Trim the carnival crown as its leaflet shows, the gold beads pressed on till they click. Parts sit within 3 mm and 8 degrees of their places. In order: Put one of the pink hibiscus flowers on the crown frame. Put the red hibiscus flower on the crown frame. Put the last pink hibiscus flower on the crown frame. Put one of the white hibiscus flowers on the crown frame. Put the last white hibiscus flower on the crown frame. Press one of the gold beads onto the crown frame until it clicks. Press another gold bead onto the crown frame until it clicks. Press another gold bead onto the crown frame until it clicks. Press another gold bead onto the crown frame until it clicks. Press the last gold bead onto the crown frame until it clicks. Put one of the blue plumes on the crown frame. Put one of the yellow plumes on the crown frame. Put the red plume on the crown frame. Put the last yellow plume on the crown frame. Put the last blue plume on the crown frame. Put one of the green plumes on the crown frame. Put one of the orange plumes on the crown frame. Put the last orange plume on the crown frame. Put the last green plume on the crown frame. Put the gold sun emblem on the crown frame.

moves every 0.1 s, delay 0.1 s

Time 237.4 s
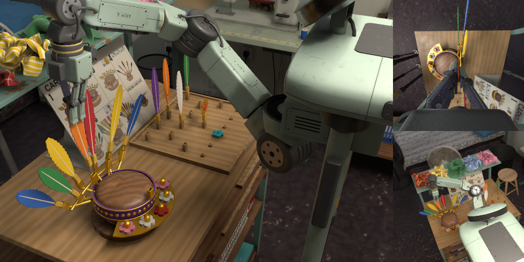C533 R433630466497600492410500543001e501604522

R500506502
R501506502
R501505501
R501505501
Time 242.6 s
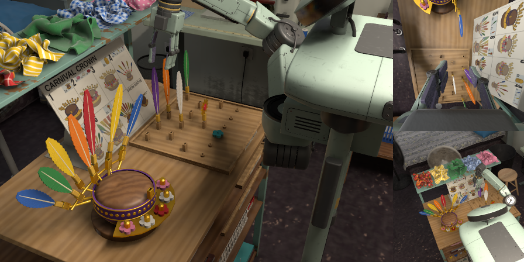C533 R476639561484598490410489542048e565622557

R499522551503501497500
R497526546503500497500
R495528539503500496500
R498524530503501497500
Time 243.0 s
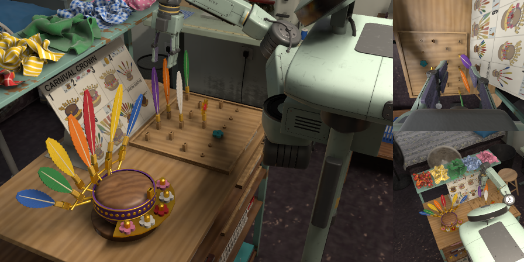C533 R475649581488599493410492542048e561624558

R500519523
R506516523502500499500
R509516525
R509514522
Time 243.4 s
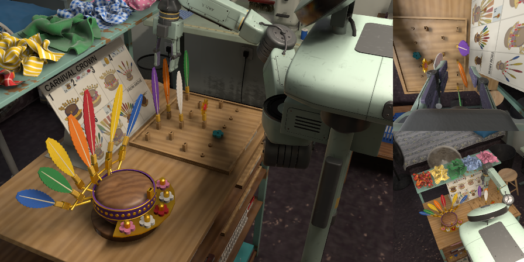C533 R477656591490599495410494542048e560627559

R508512518
R504507510
hold
hold
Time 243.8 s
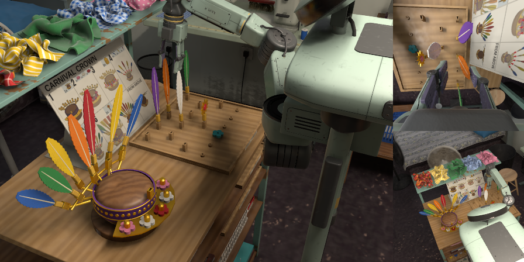C533 R479660596490599495410493542048e561629559

hold
hold
R500500500500500500460
R500500500500500500460
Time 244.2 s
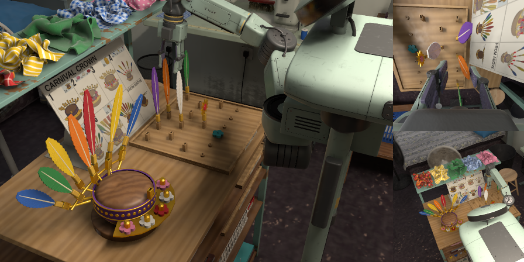C533 R479660596490599495410493542046e561629559

R500500500500500500460
R500500500500500500460
hold
hold
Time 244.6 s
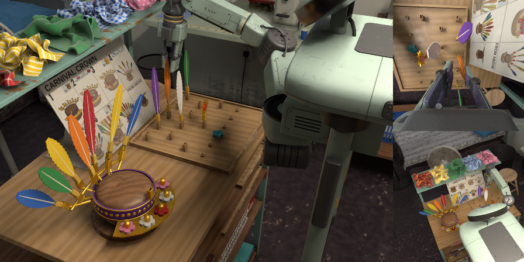C533 R479660596490599495410493542015e561629559

hold
hold
hold
hold
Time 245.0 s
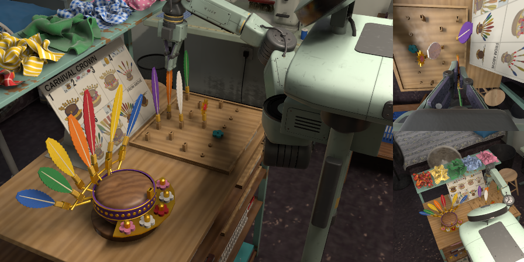C533 R480660596491599495410494542002e561629559

hold
hold
R500498500
R500490500
R501482500
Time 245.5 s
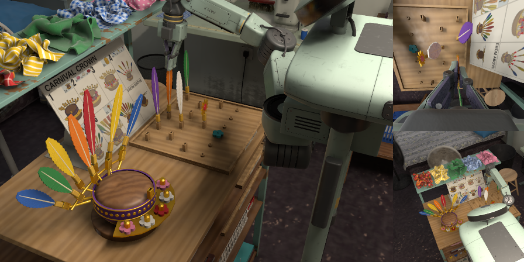C533 R480658596491599495410494542001e561628559

R500480498
R500483496500500501500
R501486490
R502486482499500501500
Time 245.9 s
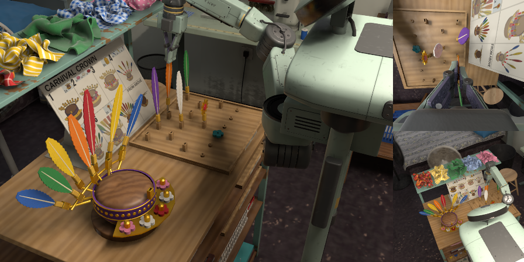C533 R480651594490599495410493542001e560624558

R501484469
R501480459498500501500
R500478451497500501500
R499479449496500501500
